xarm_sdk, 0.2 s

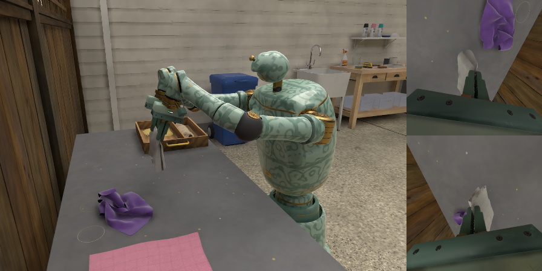R 674 -50 208, 33 7 -94, -94 -1 -33, 4. L 672 60 209, 34 -8 -94, 94 0 34, 3. Base. Camera 849 1044 563, -31 -89 -33, -94 33 0
right.set_servo_cartesian([673.6, -49.6, 208.4, -160.6, 3.5, -88.4])
right.set_gripper_position(30)
left.set_servo_cartesian([671.6, 60.3, 209.2, 160.1, 4.1, 88.4])
left.set_gripper_position(25)
base.move(0.0, 0.0, 0.0)

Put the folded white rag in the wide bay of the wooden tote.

right.set_servo_cartesian([673.3, -51.8, 208.7, -160.5, 3.5, -88.3])
left.set_servo_cartesian([671.1, 58.6, 209.6, 160.1, 4.0, 88.5])
left.set_gripper_position(28)
base.move(3.1, -31.6, 0.0)
